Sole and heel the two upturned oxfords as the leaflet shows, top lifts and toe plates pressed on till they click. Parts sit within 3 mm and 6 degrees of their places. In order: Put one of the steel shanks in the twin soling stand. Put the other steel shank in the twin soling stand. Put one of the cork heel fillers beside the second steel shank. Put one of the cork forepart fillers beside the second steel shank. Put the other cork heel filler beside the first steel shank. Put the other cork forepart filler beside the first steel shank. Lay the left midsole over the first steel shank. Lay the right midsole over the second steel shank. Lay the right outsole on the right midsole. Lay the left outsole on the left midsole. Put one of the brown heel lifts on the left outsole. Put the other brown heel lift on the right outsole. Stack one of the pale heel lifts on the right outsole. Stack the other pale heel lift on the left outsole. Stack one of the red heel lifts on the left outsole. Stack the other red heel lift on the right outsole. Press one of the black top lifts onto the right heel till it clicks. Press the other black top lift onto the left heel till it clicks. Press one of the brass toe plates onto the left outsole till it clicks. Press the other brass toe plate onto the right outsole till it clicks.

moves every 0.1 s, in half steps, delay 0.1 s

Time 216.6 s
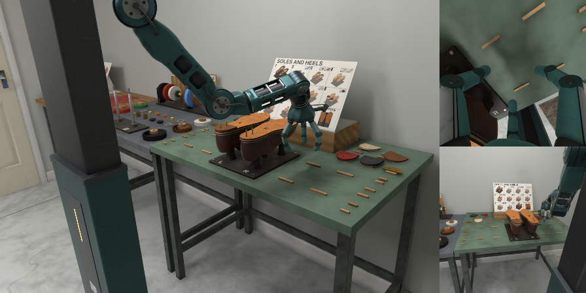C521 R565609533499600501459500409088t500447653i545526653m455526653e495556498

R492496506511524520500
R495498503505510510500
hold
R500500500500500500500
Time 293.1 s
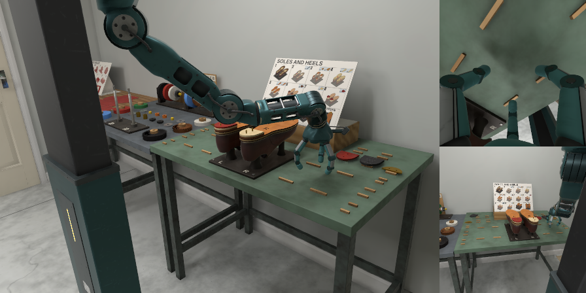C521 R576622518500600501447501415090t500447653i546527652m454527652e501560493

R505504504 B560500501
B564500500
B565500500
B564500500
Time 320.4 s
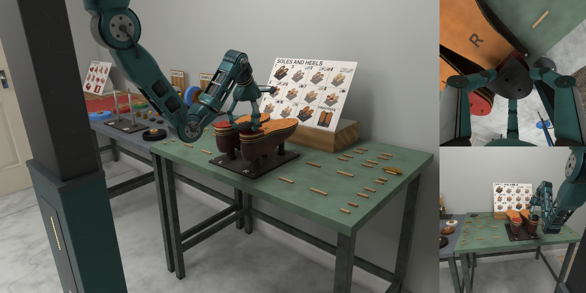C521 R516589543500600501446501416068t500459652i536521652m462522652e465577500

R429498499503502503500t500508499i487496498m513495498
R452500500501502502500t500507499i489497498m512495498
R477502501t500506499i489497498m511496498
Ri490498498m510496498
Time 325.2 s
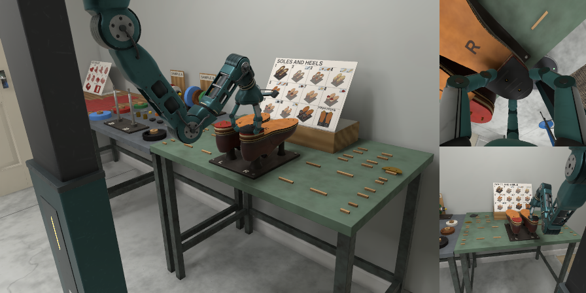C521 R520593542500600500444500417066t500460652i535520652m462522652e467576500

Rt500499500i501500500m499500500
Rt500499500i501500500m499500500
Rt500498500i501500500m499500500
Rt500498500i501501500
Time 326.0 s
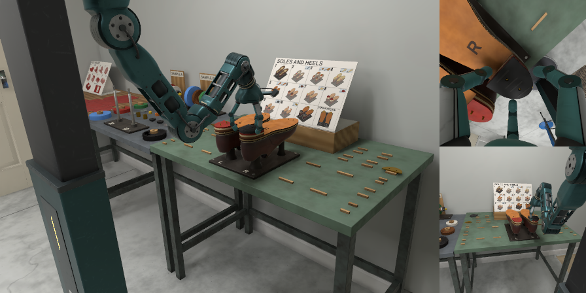C521 R521592542501600499444500417089t500448652i545526652m452527652e467576500

hold
Rm502499500
R500494500
R500482500
R493466510500496500500
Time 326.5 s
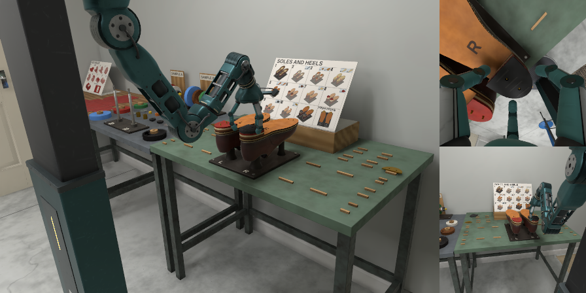C521 R521591542500600499444500417091t500447653i546527652m453527652e467576500

R479452527500486500500
R463454545500476500500
R451472558501468498500
R441488563502464499500
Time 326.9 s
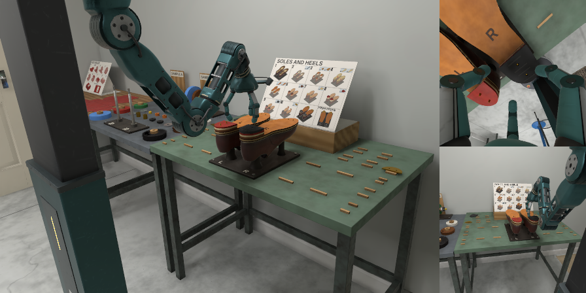C521 R515583549501600500454500411090t500447653i546527652m454527652e470572505

R437496562502464501500
R434498559502464501500
R432500557502462501500
R429500554502462499500
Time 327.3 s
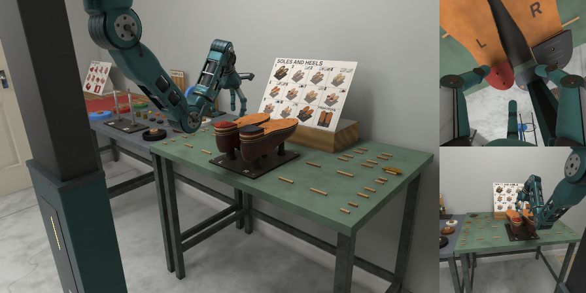C521 R500582564502600501484501401090t500447653i546527652m454527652e465572512

R426500550502462499500
R425500546502462501500
R424500544502464501500
R421500540502464501500
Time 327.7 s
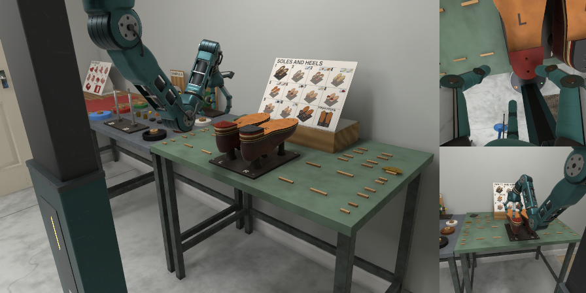C521 R484582574502600503511502401090t500447653i546527652m454527652e459572517

R419502538500462500500
R419500534500462500500
R417500531502464499500
R415500526502464499500
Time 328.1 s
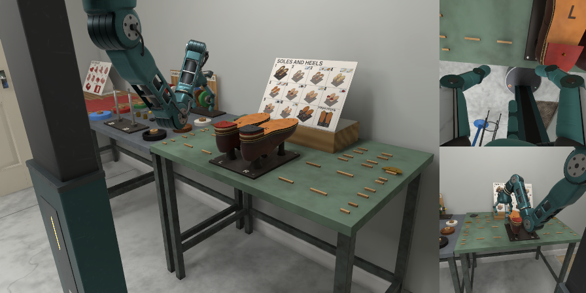C521 R467582582502600504538503407090t500447653i546527652m454527652e453572521

R414500522502462501500
R417500518502464501500
R424500514502468501500
R439500508502474501500
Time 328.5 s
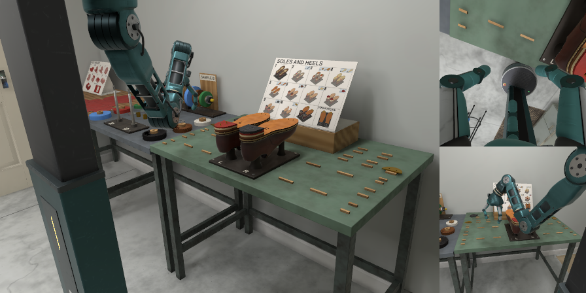C521 R451582586502600505558503419090t500447653i546527652m454527652e447572523

R459500504500482500500
R479500502499490502500
R493498502
hold
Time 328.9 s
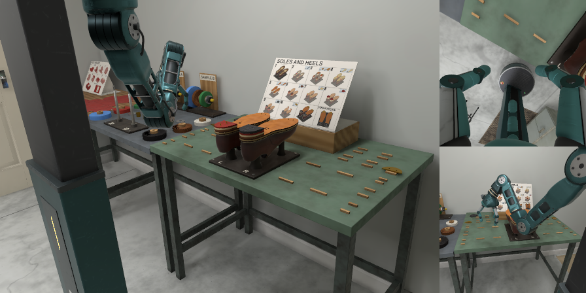C521 R443582586501600505567503426090t500447653i546527652m454527652e444571525

hold
hold
B503500502
B512500510
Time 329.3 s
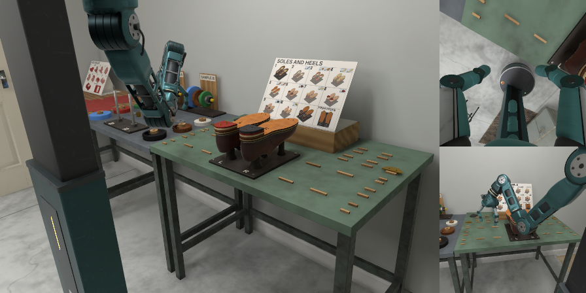C521 R443582587501600505567504426090t500447653i546527652m454527652e444571525

B525500522
R503504505500500500500 B539501533
B550502542
B558503549
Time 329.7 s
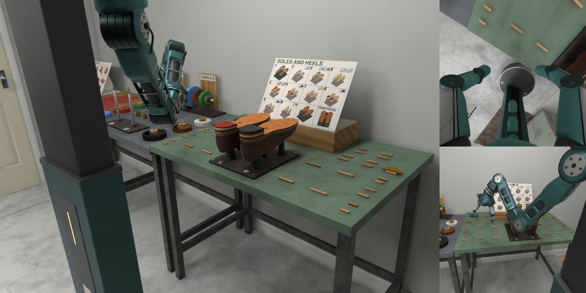C521 R442581599500600506573504432090t500447653i546527652m454527652e448571538

B563503552
R498500501 B565503552
B563503551
B558503549
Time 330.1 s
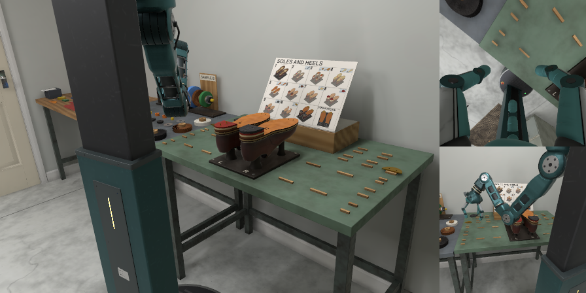C521 R439582622499600506583504444090t500447653i546527652m454527652e454571562

B551502542
B541502533
B528501523
R498496493 B514501512
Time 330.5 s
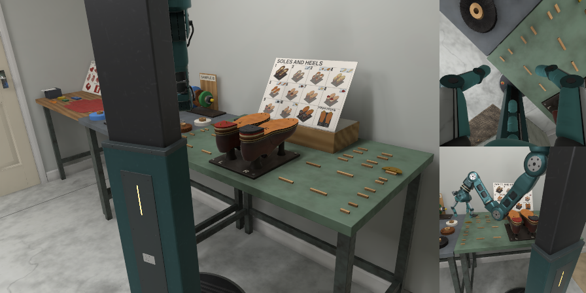C521 R434582637499600505588504453090t500447653i546527652m454527652e456571578

R500496492 B508501499
B513500487
B526500474
B540499462
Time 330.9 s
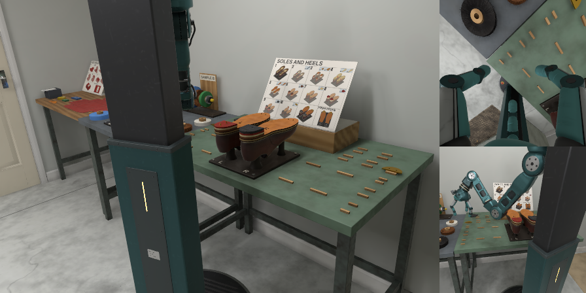C521 R440581641499600506587504451090t500447653i546527652m454527652e461571584

B551498451
R509506511 B559497443
B563497441
B564497441
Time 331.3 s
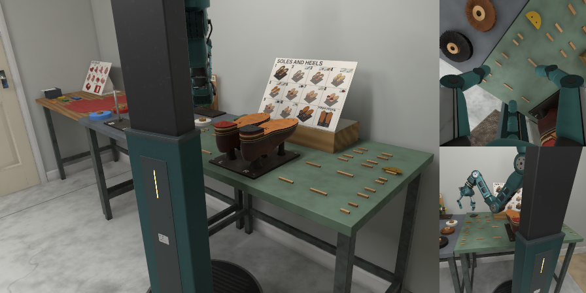C521 R473582664500600506579504438090t500447653i546527652m454527652e483571602

B561497442
B555497446
B547498455
B536498466
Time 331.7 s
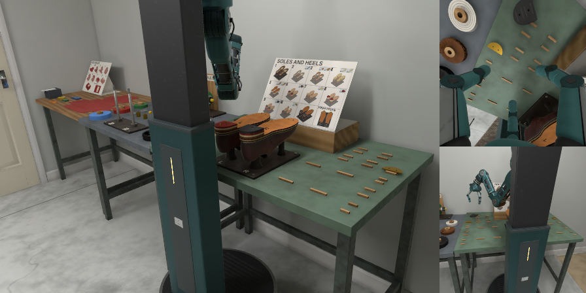C521 R508582680500600505568504427090t500447653i546527652m454527652e508571617

B524499478
R494496494 B510499491
R491496495
hold
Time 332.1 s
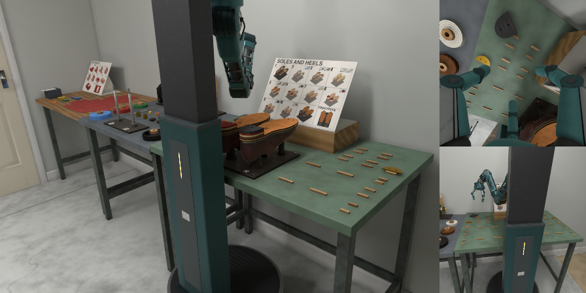C521 R517582682501600506565504424090t500447653i546527652m454527652e515571620

hold
hold
hold
R502500501
